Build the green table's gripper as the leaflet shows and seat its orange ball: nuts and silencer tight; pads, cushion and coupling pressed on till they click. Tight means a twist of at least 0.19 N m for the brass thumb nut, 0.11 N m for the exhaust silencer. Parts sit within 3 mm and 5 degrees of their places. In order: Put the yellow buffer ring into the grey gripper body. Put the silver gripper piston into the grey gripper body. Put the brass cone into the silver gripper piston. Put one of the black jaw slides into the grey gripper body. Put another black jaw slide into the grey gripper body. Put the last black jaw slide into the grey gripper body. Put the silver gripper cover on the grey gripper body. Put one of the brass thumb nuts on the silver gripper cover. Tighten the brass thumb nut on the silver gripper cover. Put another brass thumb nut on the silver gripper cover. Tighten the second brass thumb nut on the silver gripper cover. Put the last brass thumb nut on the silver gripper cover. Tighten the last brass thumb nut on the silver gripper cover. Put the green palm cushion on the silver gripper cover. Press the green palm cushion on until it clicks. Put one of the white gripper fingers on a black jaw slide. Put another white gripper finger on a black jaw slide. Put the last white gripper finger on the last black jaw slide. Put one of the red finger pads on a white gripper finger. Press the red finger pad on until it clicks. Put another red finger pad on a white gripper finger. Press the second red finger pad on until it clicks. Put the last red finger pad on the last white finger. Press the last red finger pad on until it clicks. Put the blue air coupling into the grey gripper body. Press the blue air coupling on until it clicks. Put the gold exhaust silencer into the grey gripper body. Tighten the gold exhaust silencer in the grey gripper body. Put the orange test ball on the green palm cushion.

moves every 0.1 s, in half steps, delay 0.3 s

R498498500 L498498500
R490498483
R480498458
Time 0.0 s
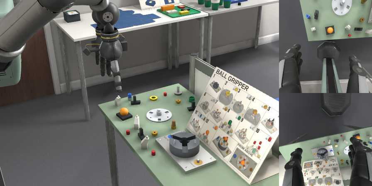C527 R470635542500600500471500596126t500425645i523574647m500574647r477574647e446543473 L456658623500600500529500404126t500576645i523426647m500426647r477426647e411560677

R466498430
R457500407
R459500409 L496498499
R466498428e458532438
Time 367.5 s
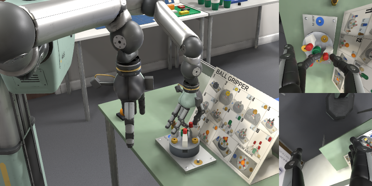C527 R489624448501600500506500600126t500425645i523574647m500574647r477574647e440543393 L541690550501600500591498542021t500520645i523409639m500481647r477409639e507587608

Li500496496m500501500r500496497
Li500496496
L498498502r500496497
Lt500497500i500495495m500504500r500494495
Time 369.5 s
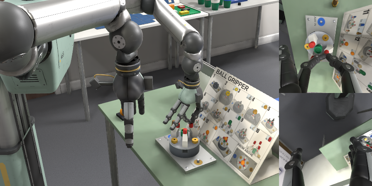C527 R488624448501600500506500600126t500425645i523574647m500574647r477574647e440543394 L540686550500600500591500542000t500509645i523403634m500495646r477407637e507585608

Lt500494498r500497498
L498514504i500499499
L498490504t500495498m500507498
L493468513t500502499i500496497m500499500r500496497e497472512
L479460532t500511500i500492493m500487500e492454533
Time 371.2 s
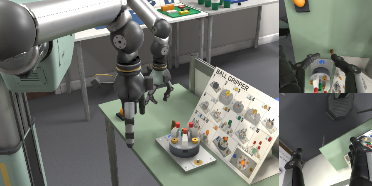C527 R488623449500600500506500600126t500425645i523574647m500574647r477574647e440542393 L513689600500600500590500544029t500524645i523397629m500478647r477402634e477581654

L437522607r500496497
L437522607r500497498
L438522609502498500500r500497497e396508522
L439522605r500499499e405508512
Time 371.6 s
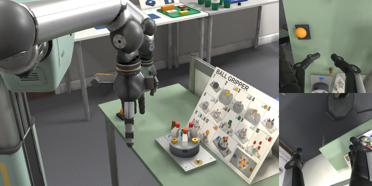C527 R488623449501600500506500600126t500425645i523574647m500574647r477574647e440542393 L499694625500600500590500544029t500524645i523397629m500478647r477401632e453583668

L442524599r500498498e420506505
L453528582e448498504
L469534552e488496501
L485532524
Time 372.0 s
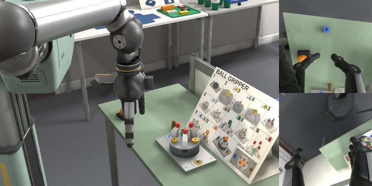C527 R488624449501600500506500600126t500425645i523574647m500574647r477574647e440543394 L485700649500600500589500545029t500524645i523397629m500478647r477399631e430585673

L495516507
L498502500
hold
hold
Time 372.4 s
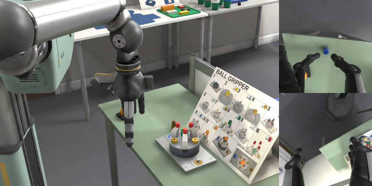C527 R488623449501600500506500600126t500425645i523574647m500574647r477574647e440543394 L478707662500600500589500545029t500524645i523397629m500478647r477399631e424585673

hold
hold
L500498496
hold
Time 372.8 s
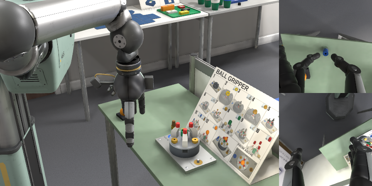C527 R488623449501600500506500600126t500425645i523574647m500574647r477574647e440543394 L478707662500600501589500545029t500524645i523397629m500478647r477399631e424585673

hold
L498498498
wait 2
L498510498
L498524496498500500500
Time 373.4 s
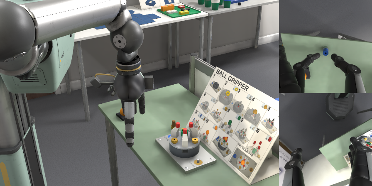C527 R488623449500600500506500600126t500425645i523574647m500574647r477574647e440543394 L478707661500600501589500545029t500524645i523397629m500478647r477399631e424585673

L500530498
L498528498
L498516498
hold
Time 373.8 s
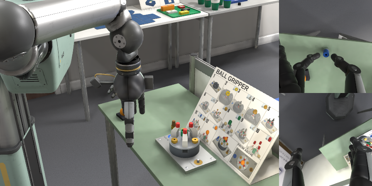C527 R488623449501600500506500600126t500425645i523574647m500574647r477574647e440543394 L478711661500600500589500545029t500524645i523397629m500478647r477399631e426585673

hold
Lt500498500m500502500r500498498
Lt500494500m500506500
hold
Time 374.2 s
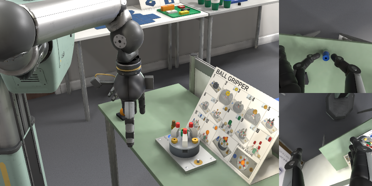C527 R489623449500600500506500600126t500425645i523574647m500574647r477574647e440543394 L478714661500600500589500545029t500524645i523397629m500478647r477399631e430586673

Lt500494500m500506500r500498498
Lt500494500m500506500
Lt500494500m500506500
Lt500498499m500503499
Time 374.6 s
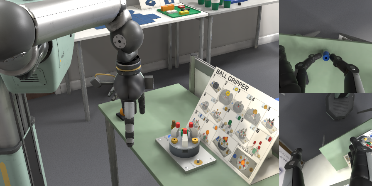C527 R489623449501600500506500600126t500425645i523574647m500574647r477574647e440543394 L478714661500600500589500545019t500520645i523397629m500483647r477399631e430586673

Lt500495498i500502502m500508496r500499499
Lt500492496i500506505m500513494r500503502
Li500506505r500506505
Lt500492497i500506505m500513495r500506505
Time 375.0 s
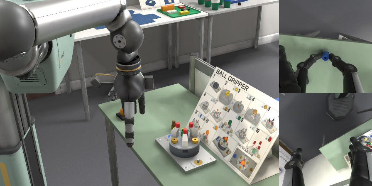C527 R489623449501600500506500600126t500425645i523574647m500574647r477574647e440543394 L478714661500600500589500545015t500517646i523397629m500485648r477400631e430586673

Li500506505r500505503
Li500507505r500504503
L498496498
L501476494i500505503r500505503
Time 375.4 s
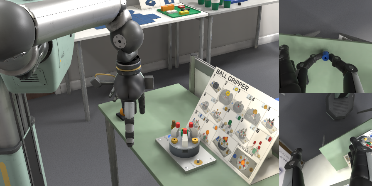C527 R489623449500600500506500600126t500425645i523574647m500574647r477574647e440543394 L478714661500600500589500545013t500516645i523404635m500486647r477407637e430586673

L506452485i500506504r500502501
L521452453i500506504
L541466413500502500500r500502501
L552480392i500501501r500504502
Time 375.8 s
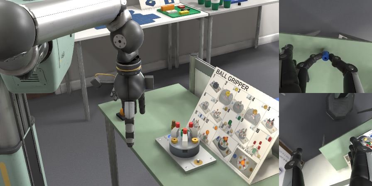C527 R489623449500600500506500600126t500425645i523574647m500574647r477574647e440543394 L479711660500600500589500545013t500516645i523411640m500486647r477412641e428585673

L556490385
L556492383i500498499r500504502
L556492383i500497498r500504502
L554492385498502500500
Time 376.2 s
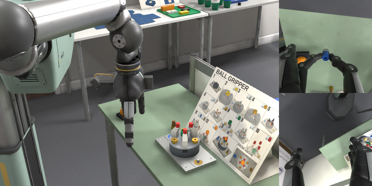C527 R488623449501600500506500600126t500425645i523574647m500574647r477574647e440543394 L488704641500600500590500544013t500516645i523415643m500486647r477415642e436586672

L556492385
L556492383r500503501
L556492383e605514426
L558492383500502498500e601506416
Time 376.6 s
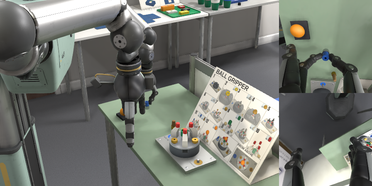C527 R489623449501600500506500600126t500425645i523574647m500574647r477574647e440543394 L501703615500600499590501544013t500516645i523414642m500486647r477419644e459589665

L558492385
L552496390
L549500396498500500500
L534512424
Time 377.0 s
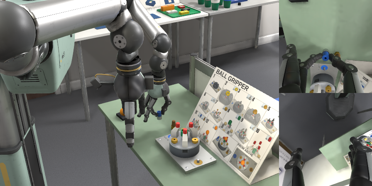C527 R489624449500600500506500600126t500425645i523574647m500574647r477574647e440543394 L514702589500600499590500543013t500516645i523414642m500486647r477422645e482592649

L520524460
L506520485
L500508498
hold
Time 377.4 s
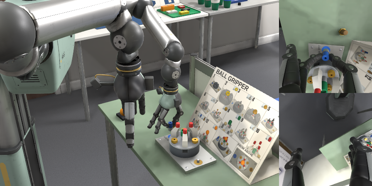C527 R489624448500600500506500600126t500425645i523574647m500574647r477574647e440543394 L523704570499600498590501543013t500516645i523414642m500486647r477422645e496595631

hold
hold
hold
hold
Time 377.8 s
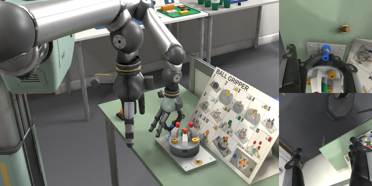C527 R488623449501600500506500600126t500425645i523574647m500574647r477574647e440543393 L524706569500600498590501543013t500516645i523414642m500486647r477422645e497597628

hold
L498498504
hold
hold
hold
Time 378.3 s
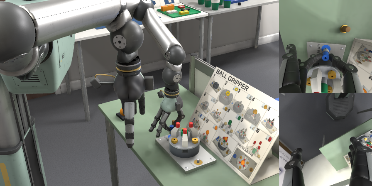C527 R489624448500600500506500600126t500425645i523574647m500574647r477574647e440543394 L524706569500600498590501543013t500516645i523414642m500486647r477422645e497597628

hold
L498500500500500502500
L498502500
L498504500
L498506500
L498506500
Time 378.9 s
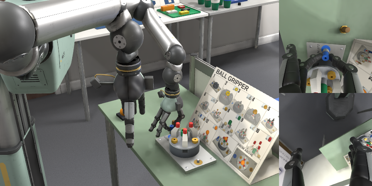C527 R489624448501600500506500600126t500425645i523574647m500574647r477574647e440543394 L524706569499600498590502543013t500516645i523414642m500486647r477422645e497597628

hold
L498502500
L498502500
L498504500
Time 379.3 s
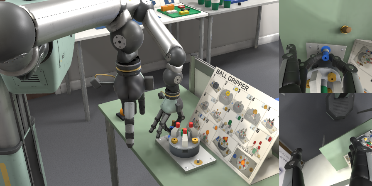C527 R489624448501600500506500600126t500425645i523574647m500574647r477574647e440543394 L524707569499600498590502543013t500516645i523414642m500486647r477422645e497598628

L498506500
L498508502
L498506502
L498504500
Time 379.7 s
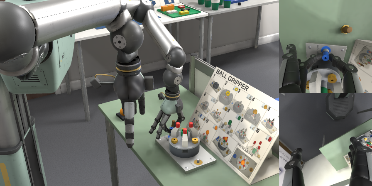C527 R489624448501600500506500600126t500425645i523574647m500574647r477574647e440543394 L524708569499600498590502543013t500516645i523414642m500486647r477422645e497598628

L498502500
L498502500
L498504500
L498498500
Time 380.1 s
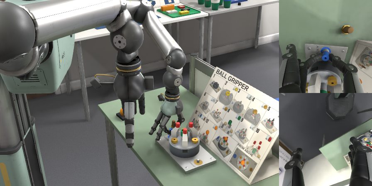C527 R489624449501600500506500600126t500425645i523574647m500574647r477574647e440543394 L524710569499600498590502543013t500516645i523414642m500486647r477422645e497599627

hold
hold
hold
hold
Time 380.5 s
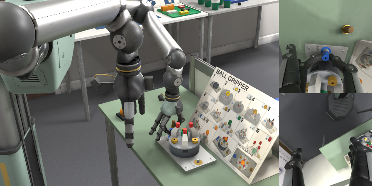C527 R488624448501600500506500600126t500425645i523574647m500574647r477574647e440543394 L524710569499600498590502543013t500516645i523414642m500486647r477422645e497599627

hold
Lt500493498m500511496r500501500
Lt500497499i500499499m500505499
Lt500501500i500499500m500499500r500499500
Lr500499500
L498500502t500501500i500499499
Lt500501500m500499500
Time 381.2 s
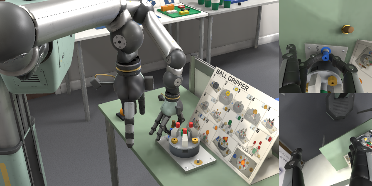C527 R489624448501600500506500600126t500425645i523574647m500574647r477574647e440543394 L524710569499600498590502543013t500517645i523414642m500486647r477423645e497599627

Lt500502500m500498500r500499499
Lt500504500i500501501m500496500
Lt500503500i500500501r500497499
Li500491494m500498500r500487493
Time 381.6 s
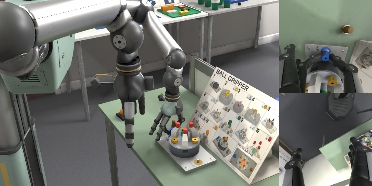C527 R489624448501600500506500600126t500425645i523574647m500574647r477574647e440543394 L524710569499600498590502543017t500518645i523414642m500484647r477421645e497600627

L498496500i500492494r500484490
L496482500i500488491r500485490
L496462500504500498500i500491493r500489492
L496468500i500492493r500493495
